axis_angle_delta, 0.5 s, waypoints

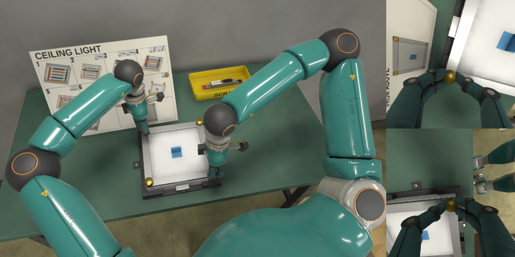R 344 -41 76, 1 -1 -100, -96 29 -1, 15, tips 0 -16 145, 12 15 146, -12 15 146. L 568 99 72, 0 -1 -100, -100 1 0, 15, tips 0 17 145, 12 -16 146, -12 -14 146. Base. Camera 65 158 738, 53 -25 -81, -41 -91 1

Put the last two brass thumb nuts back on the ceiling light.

right position: -0.1 -0.1 -0.2; rotation: 0.00 -0.01 -1.00 36.6; gripper: 0.0; thumb: 0.0 0.4 -0.1; index: 0.0 -0.3 -0.1; middle: 0.0 -0.3 -0.1
left position: -0.1 0.2 -0.1; rotation: 0.00 -0.01 -1.00 36.3; gripper: 0.1; thumb: 0.0 -0.4 -0.1; index: 0.0 0.3 -0.1; middle: 0.0 0.3 -0.1
base: 0.0 0.0 0.0
